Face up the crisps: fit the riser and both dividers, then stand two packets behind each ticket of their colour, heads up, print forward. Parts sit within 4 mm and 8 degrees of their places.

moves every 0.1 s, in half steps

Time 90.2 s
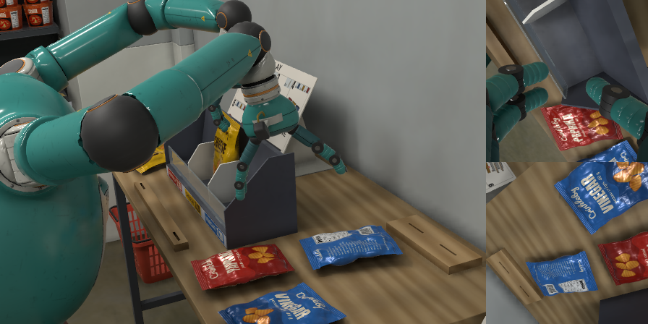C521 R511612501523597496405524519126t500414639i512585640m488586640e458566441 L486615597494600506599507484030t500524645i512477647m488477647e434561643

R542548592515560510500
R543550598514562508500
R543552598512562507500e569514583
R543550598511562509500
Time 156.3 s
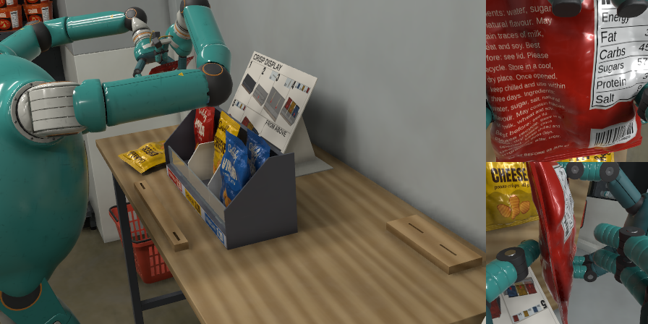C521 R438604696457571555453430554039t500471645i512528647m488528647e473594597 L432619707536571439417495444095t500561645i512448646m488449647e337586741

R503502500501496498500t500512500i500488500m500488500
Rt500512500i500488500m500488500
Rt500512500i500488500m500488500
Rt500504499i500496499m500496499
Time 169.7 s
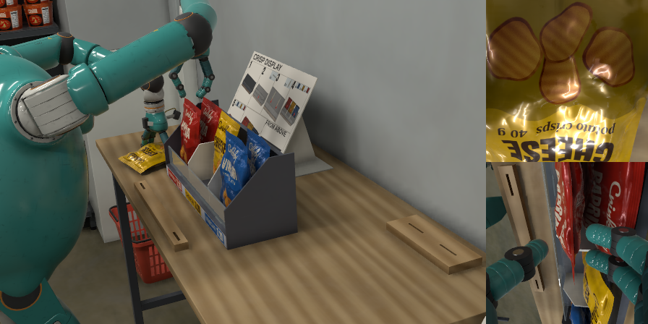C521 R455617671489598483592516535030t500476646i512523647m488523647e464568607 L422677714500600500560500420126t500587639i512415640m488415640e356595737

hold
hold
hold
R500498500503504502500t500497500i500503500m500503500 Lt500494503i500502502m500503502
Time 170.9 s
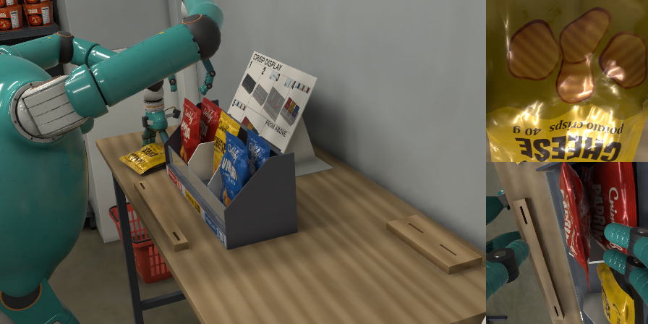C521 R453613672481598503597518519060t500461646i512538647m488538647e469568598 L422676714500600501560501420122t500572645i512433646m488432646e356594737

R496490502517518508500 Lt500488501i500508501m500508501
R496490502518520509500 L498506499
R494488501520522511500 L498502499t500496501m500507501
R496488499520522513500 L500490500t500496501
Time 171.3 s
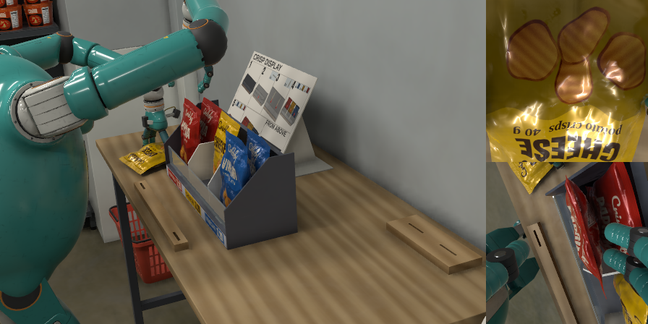C521 R452611672476595520597523506060t500461646i512538647m488538647e473569589 L422675714500600501560501420112t500566645i512437646m488437646e356594737

R496488499519522515500 L500472500
R494488501519522515500 L500452500t500496501
R494490501519522515500 L500438500498498499500t500495501
R494490501519522518500e509508456 L500422500498494499500t500498501i500503501m500503501
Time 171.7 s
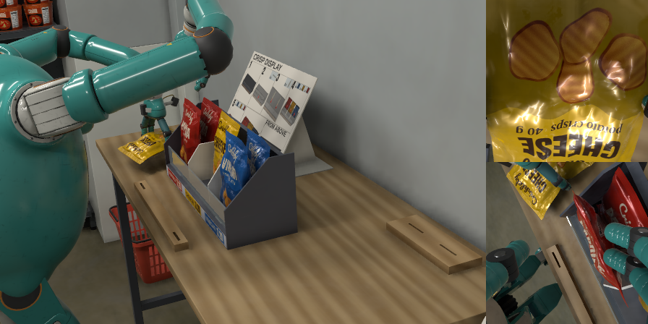C521 R451608673470588537594534494060t500461646i512538647m488538647e476572580 L422664714501600500561499420109t500564645i512439646m488438646e354590738

R494490501518520519500 L501408498498486496500t500494501i500506501m500507501
R494490501518520519500 L504396495496472489500t500490502i500510502m500510502
R493492502518520519500 L507386495494460485500t500488502i500510501m500510501
R493490502518518519500 L507380495492454484500t500489501i500509501m500509501e466444498
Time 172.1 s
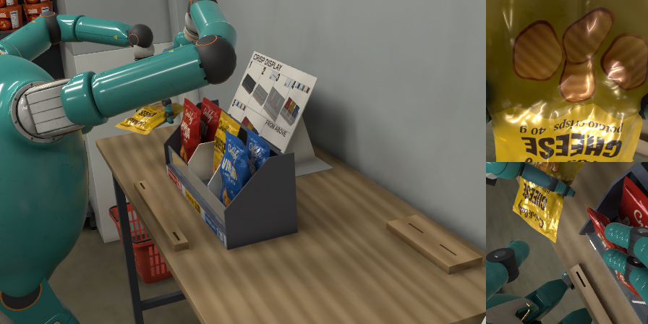C521 R450606674466577553587548486060t500461646i512538647m488538647e477574571 L423641713510599498577491436097t500559647i512445647m488445647e348580738

R494490501517518521500 L508384493491450483500e467446497
R494490501518518522500 L509400492483442479500t500494500i500505500e463458499
R494494501517516524500 L509428489477434477500t500496500i500504500m500504500
R495490503515516522500 L510454490474428475500t500497500i500503500
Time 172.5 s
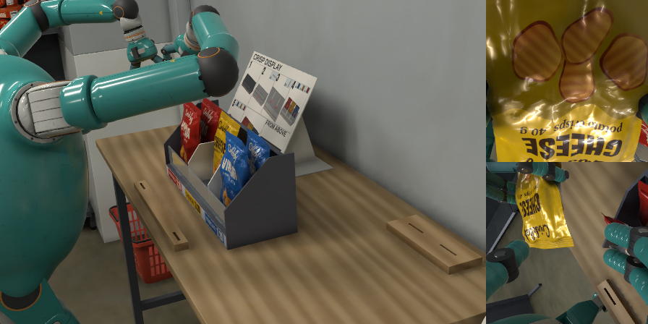C521 R448603674462564567575564483060t500461646i512538647m488538647e478578563 L426621711529596494593471479094t500557646i512447647m488446647e340571738

R495490503515514522500 L511480489471428475500t500497500
R492494504515512522500 L511492489467434477500t500497500
R493494505515512522500 L511494489463440479500t500497500m500503500
R493492505515512522500 L509494492466448481500t500498500i500502500
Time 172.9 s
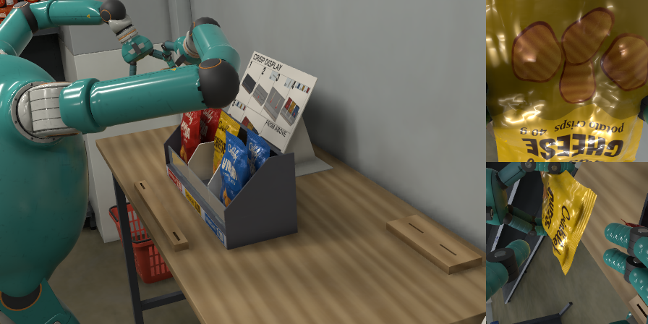C521 R447601675459549577562577484060t500461646i512538647m488538647e478583557 L429619709548587491584457532095t500559645i512447647m488446647e332571739

R491496508514512521500 L506498492471458485500
R483508528510508516500 L505496494479468488500m500502500
R474520549505504509500 L504498495483478492500e486496499
R470528560 L503500500490488497500
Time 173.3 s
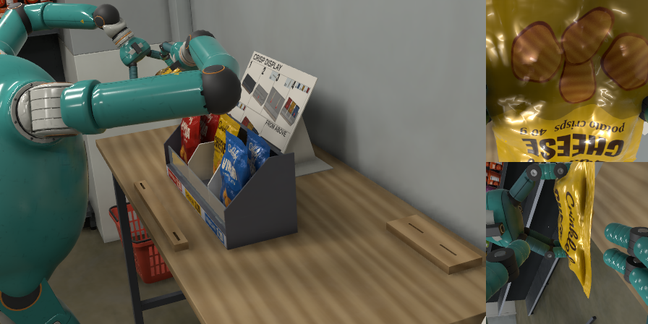C521 R443603683459539582553584486060t500461646i512538647m488538647e479587560 L430618708557581490571457555096t500559645i512446647m488446646e327572739

R471526559 L502500501i500502500
R477524548e500496551
R481518536e497494539
R489510520e498496522
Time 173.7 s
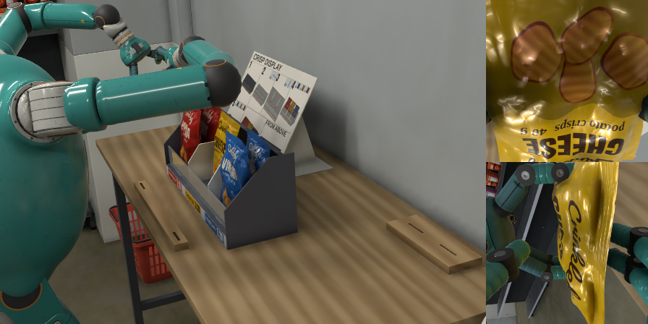C521 R438608692459539582553584486060t500461646i512538647m488538647e479586571 L430618708557581490571457556097t500559645i512446646m488445646e327572739

Re501498506
Lt500498500
hold
hold
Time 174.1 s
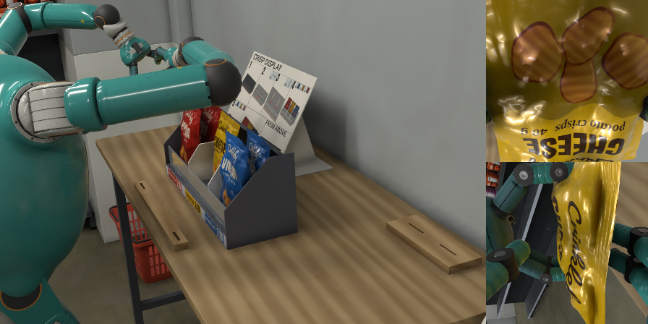C521 R438608693459540582553584486060t500461646i512538647m488538647e479586572 L430618708557581490571457556097t500560645i512446646m488445646e327572739

hold
hold
R504504498503498505500t500509500i500491500m500491500 L500500500
R508508496507498511500t500512500i500488500m500488500
R509510495506498512500t500512500i500488500m500488500
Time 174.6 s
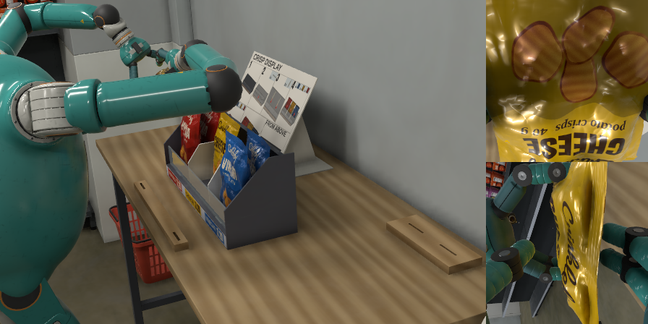C521 R438609692457536583550586488047t500467646i512532647m488532647e479590571 L430618708557581490571457556098t500560645i512446646m488445646e327572739

R508506496505498509500t500512500i500487500m500487500
Rt500512500i500487500m500487500
Rt500512500i500487500m500487500
R500500500t500503499i500497499m500497499
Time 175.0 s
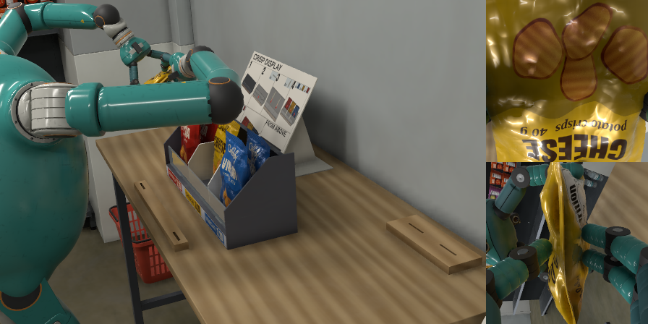C521 R439609692455532583546588491020t500481646i512518647m488518647e479595570 L430618708557581490571457556098t500560645i512446646m488446646e327572739

Rt500509497i500493497m500493497
Rt500514495i500489496m500488496
Rt500516494i500487496m500487496
hold
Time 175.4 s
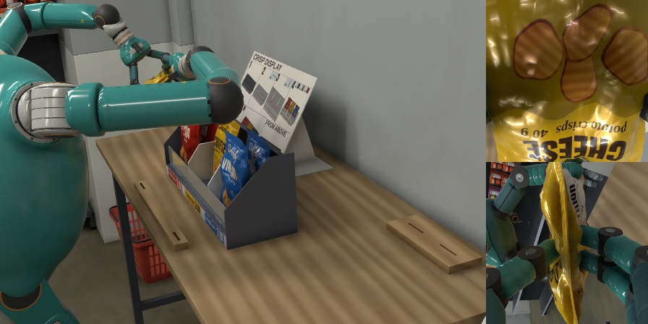C521 R439610692455532583546588491007t500488644i512512645m488512646e479595570 L430618708557581490571457556098t500561645i512446646m488446646e327572739

Rt500511495i500491497m500491497
Lt500496501
hold
Rm500492497 L490488503t500501501i500496500m500497500
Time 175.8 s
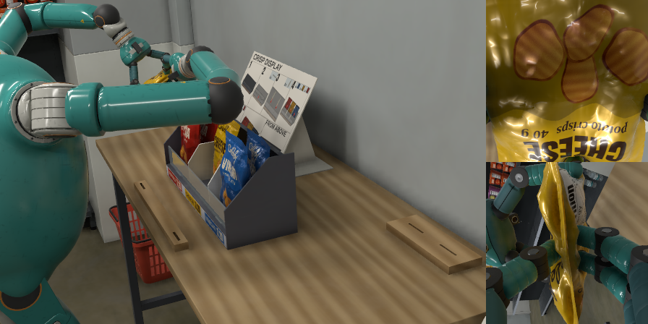C521 R439610692455532583546588491004t500489644i512510645m488511645e479595570 L430618708557581490571457556099t500561645i512446646m488445646e327572739

L479472504t500514499i500482498m500483498
R499496494500498497500 L467456507t500523495i500474495m500474495
R500494490498496493500t500510496i500493497m500492497 L461448507t500520494i500474493m500474493
R501490483497494485500 L465450505
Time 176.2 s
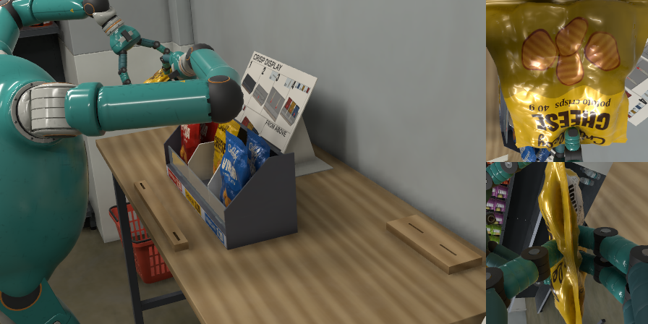C521 R439609690454535582550586491002t500490643i512509645m488510645e479594570 L423608709557581490571457556126t500584640i512419641m488418641e320569738

R500484474497492478500i500493497 L473460505i500492497m500493497
R501476463495488468500t500509496m500492497 L485478503500500500500i500498499
R501470450492482458500i500492497 L496492502
R503462438490476449500
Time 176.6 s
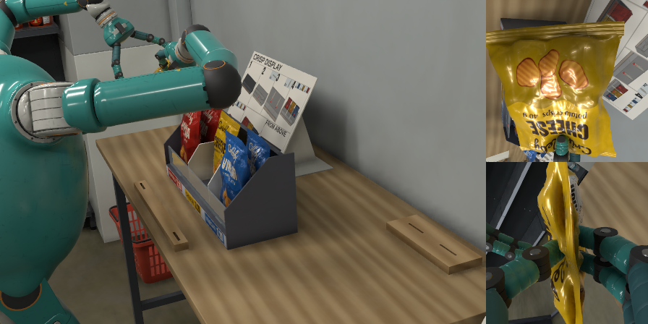C521 R440604681458550575572570494002t500491643i512509645m488510645e479586565 L420604710558581490571457556126t500587639i512415640m488415640e316567737

R500456429488470442500 L500500500
R501454422483462438500e486430479
R500458416481456437500e483432486
R501470414478450437500
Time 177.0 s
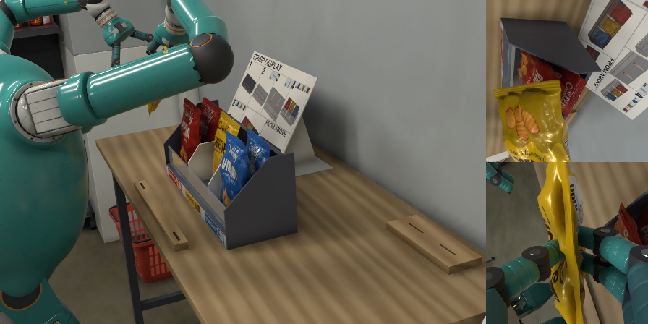C521 R440595664468576557595530513002t500491643i512509645m488510645e476571560 L420604709557581490571457556126t500587639i512415640m488415640e316567737

R501484412476444440500m500492497
R501500412472440445500
R501516414471440449500
R501530422471444456500
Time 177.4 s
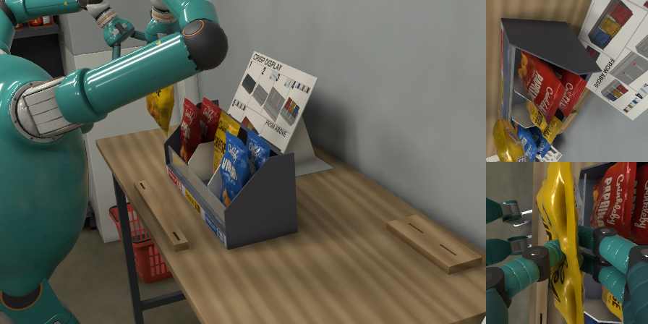C521 R441597644484594530586498550002t500491643i512509645m488510645e474564559 L420604709557581490571457556126t500587639i512415640m488415640e316567737

R501540427470446464500
R501546437471452469500
R501546444473458476500e499496504
R499536459480468484500e500498503
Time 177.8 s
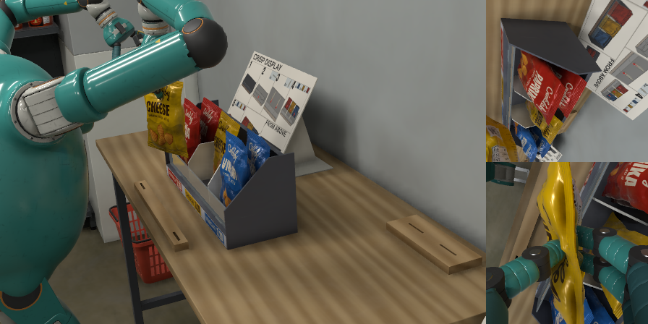C521 R442606631498600508564495577001t500491643i512509645m488510645e474564560 L420604710557581490571457556126t500587639i512415640m488415640e316567737

R499526469486476489500
R501518480491484493500t500509496
R500512487492490494500
hold
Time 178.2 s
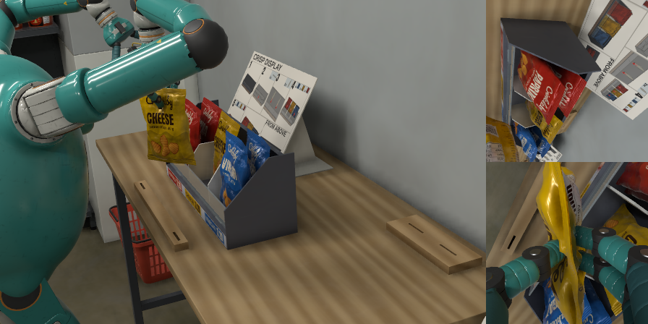C521 R442610626504600501554497584001t500491643i512508645m488510646e474564560 L420604709557581490571457556126t500587639i512415640m488415640e316567737

hold
hold
hold
R501500498
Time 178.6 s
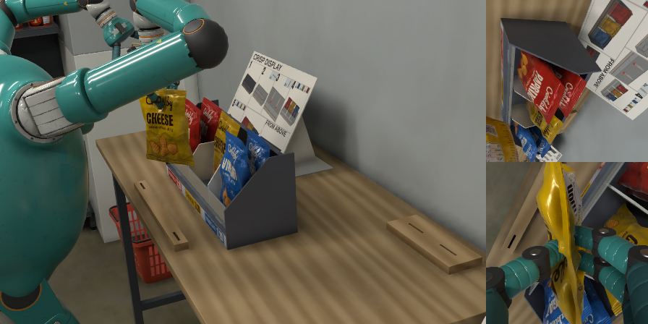C521 R442610626504600501555497584001t500491643i512508645m488510646e474564561 L420604709557581490571457556126t500587639i512415640m488415640e316567737

hold
R500500500
hold
hold
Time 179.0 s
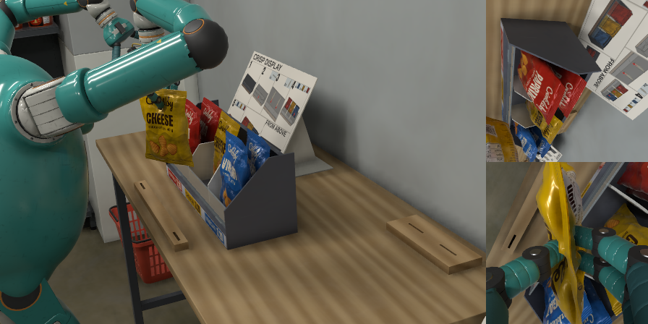C521 R442610626503600501555497584001t500491643i512508645m488510646e474564561 L420604709557581490571457556126t500587639i512415640m488415640e316567737

R506502502
R513504503503502500500t500509496
R526506503503504500500
R535506505503506500500
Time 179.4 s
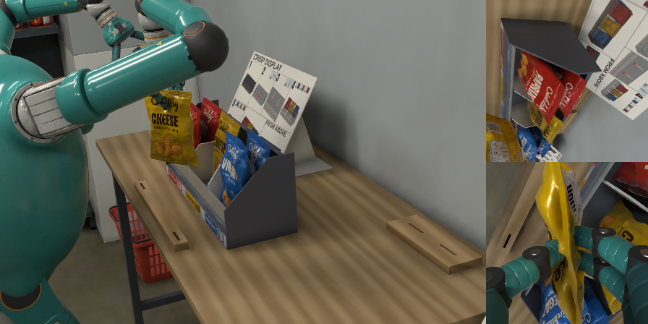C521 R446611627504600503556496583001t500491643i512508645m488510646e474565559 L420604709557581490571457556126t500587639i512415640m488415640e316567737

R543506506502508501500
R552506508502510501500
R556508506500514500500
R556508506500518500500
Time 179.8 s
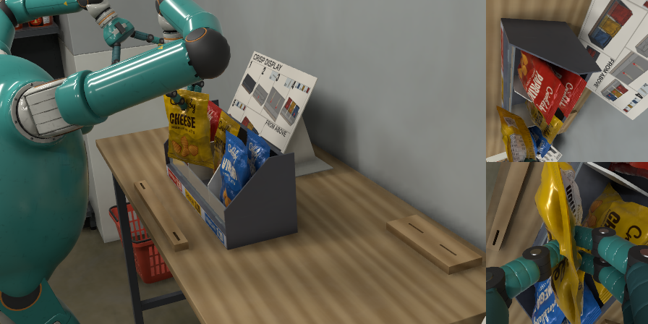C521 R457612629503600503564496577001t500491643i512508645m488510646e475568557 L420604709557581490571457556126t500587639i512415640m488415640e316567737

R549506506500522500500
R541508507499526502500
R531514506499528502500
R521518506499530502500
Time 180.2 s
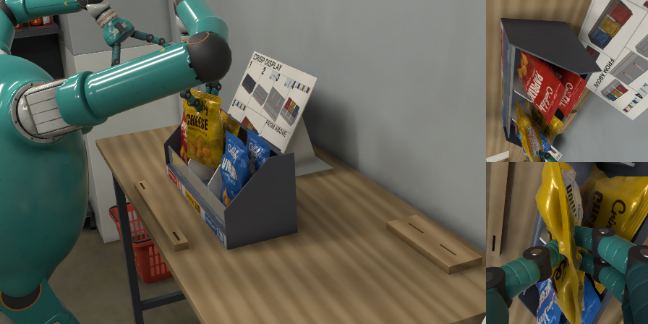C521 R465615630502600502578498563000t500492643i512508645m488510646e475570556 L420604709557581490571457556126t500587639i512415640m488415640e316567737

R512524507498530503500
R507530508496530505500i500494498
R502536507496526505500t500508497
R502538507495524506500
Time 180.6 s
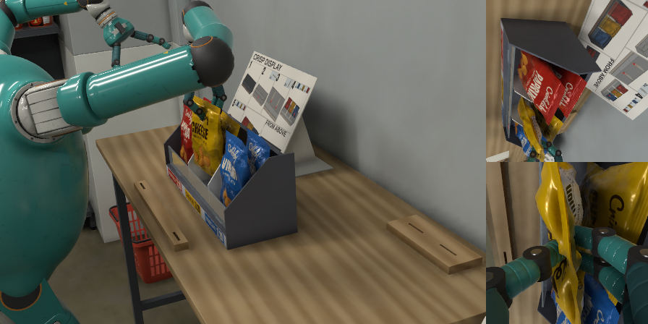C521 R466622631498600499589502546000t500492643i512508645m488510646e476572558 L420604709557581490571457556126t500587639i512415640m488415640e316567737

R501540506494520508500
R503538505495514509500t500507497m500492497e503512510
R506534505494508511500t500506497i500495498m500493497
R509530505496506512500t500505498i500496499m500494498
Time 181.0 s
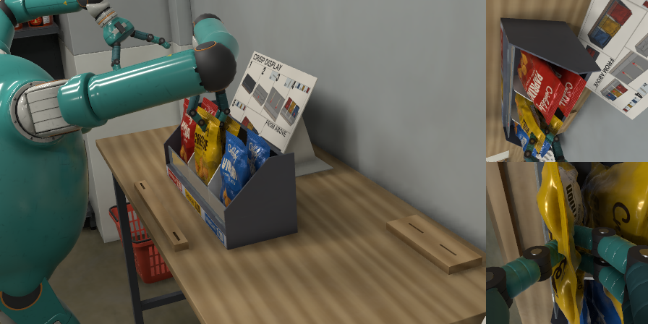C521 R467630632491599494593511536001t500491644i512508645m488510646e477575561 L420604709557581490571457556126t500587639i512415640m488415640e316567737

R508526503497504510500t500504498
R509516505498502506500i500497499m500495499
R508508503498500503500t500504499
R506504502498500503500t500503499i500498499m500496499
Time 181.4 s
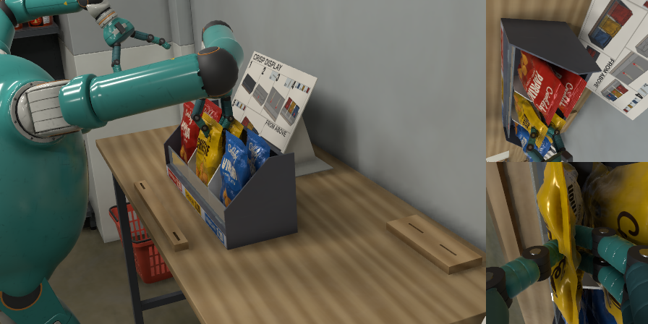C521 R469633633486599493592516535002t500490644i512509646m488510646e478578563 L420604709557581490571457556126t500587639i512415640m488415640e316567737

R504500501
Rt500502500i500499500m500497499
Rt500501500i500499500m500498499
Ri500499500
Rt500501500i500499500
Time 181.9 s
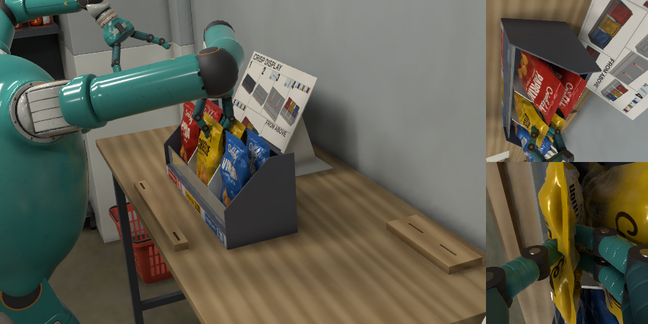C521 R469633633485599492592517535004t500489645i512510647m488511647e478578563 L420604709557581490571457556126t500587639i512415640m488415640e316567737

Rm500498500
Rt500497500i500502500m500501500
R500498500t500492500i500508500m500507500
Rt500488500i500512500m500511499
R500496500t500489500i500511500m500511500
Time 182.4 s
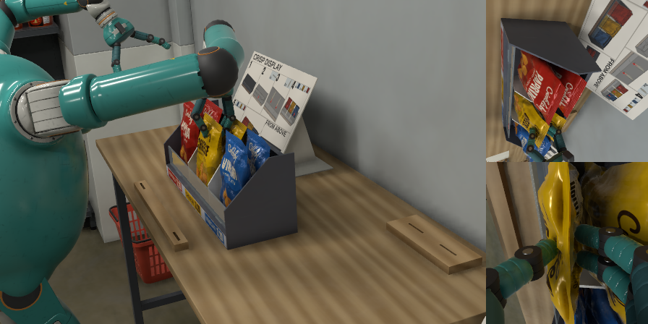C521 R469633633485599492592517535017t500482645i512516647m488516647e478578563 L420604709557581490571457556126t500587639i512415640m488415640e316567737

R502482501t500494500m500507500
R503466502i500505500
R504452501
R503446500i500501500
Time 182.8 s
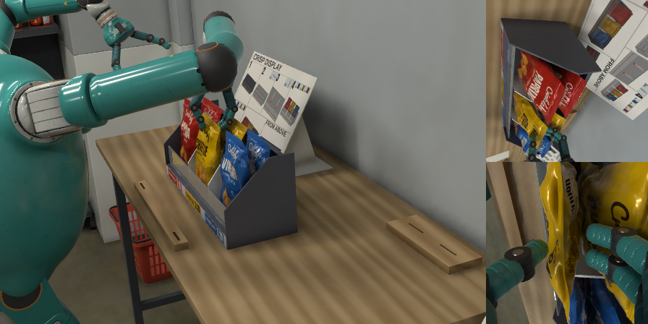C521 R470626633485599492592517535030t500476645i512523647m488523647e477576564 L420604709557581490571457556126t500587639i512415640m488415640e316567737

R502450501
R502462501i500499500
R502480501
R500494500
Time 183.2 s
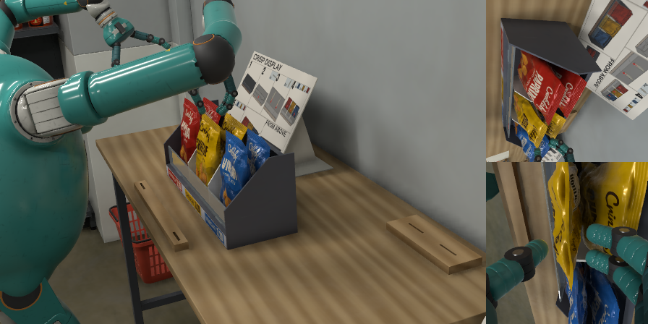C521 R470618634485599492592517535030t500476645i512523647m488523647e477572564 L420604709557581490571457556126t500587639i512415640m488415640e316567737

hold
hold
R493488489501500498500t500491500i500508500m500508500
R482476478501500496500t500483500i500517500m500517500
R469468462503500492500t500476500i500524500m500524500
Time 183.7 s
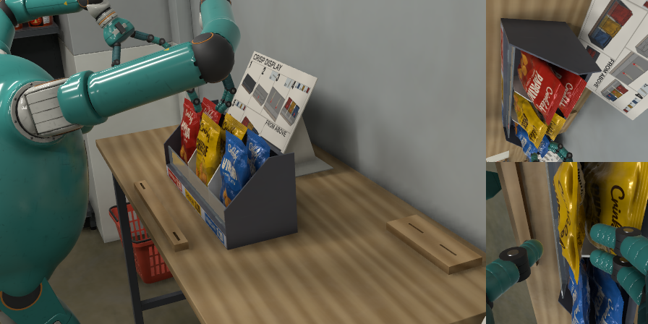C521 R468615631487599493593515535044t500469646i512529647m488530647e476571562 L420604710557581490571457556126t500587639i512415640m488415640e316567737

R457466451504500488500t500477500i500524500m500523500
R449460439506500487500e480466435
R444456433507500485500
R448460436506500487500
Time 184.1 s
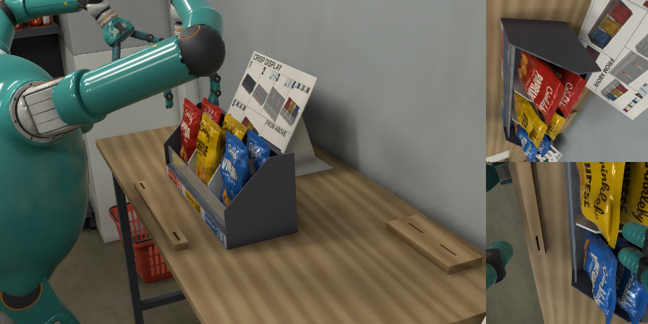C521 R458607619497600498594504535088t500447646i512552647m488551647e472564549 L420604709558581490571457556126t500587639i512415640m488415640e316567737

R455466447503500490500
R467474461501500493500
R477482471501500496500
R488490486501500498500
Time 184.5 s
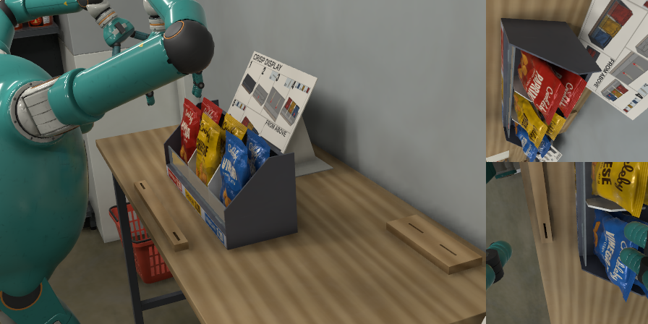C521 R451601610504600500594497535090t500446646i512553647m488552647e468561540 L420604709557581490571457556126t500587639i512415640m488415640e316567737

hold
hold
hold
R500500500
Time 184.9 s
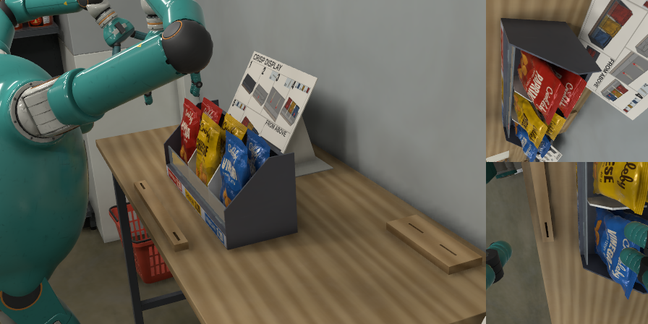C521 R450600609504600500594496535090t500446646i512553647m488552647e468561540 L420604710557581490571457556126t500587639i512415640m488415640e316567737

hold
hold
hold
hold
